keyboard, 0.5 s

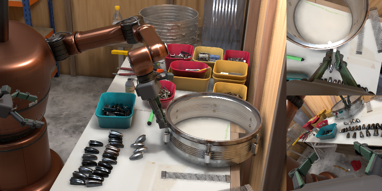R -391 793 1349, 77 48 42, 35 23 -91, 138. L 74 821 1325, 32 94 -7, -21 0 -98, 12. Camera 941, 0 47 88, 100 0 0

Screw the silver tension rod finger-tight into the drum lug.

L> d4 s11 q47
